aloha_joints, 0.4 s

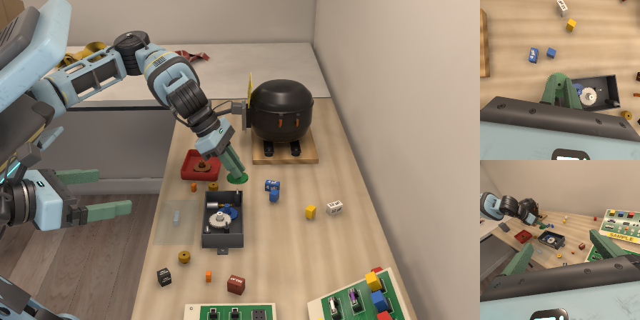R joints 103 55 -38 143 66 -63 -139, 444 -110 280, 66 69 -29, 73 -69 3, 110. L joints 142 54 -107 110 -106 64 53, 601 254 99, 55 -8 -83, -15 -99 -1, 16. Torso joints 340. Base. Camera 761 -724 742, -13 84 -53, 99 15 -1
[2.480, 0.936, -1.867, 1.928, -1.841, 1.113, 0.930, 0.14, 1.795, 0.958, -0.661, 2.502, 1.157, -1.101, -2.429, 1.00, 0.340, 0.000, 0.000, 0.000]

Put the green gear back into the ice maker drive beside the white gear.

[2.451, 0.755, -1.841, 1.925, -1.837, 1.060, 0.950, 0.00, 1.798, 0.957, -0.661, 2.501, 1.159, -1.103, -2.429, 1.00, 0.338, 0.000, 0.000, 0.000]
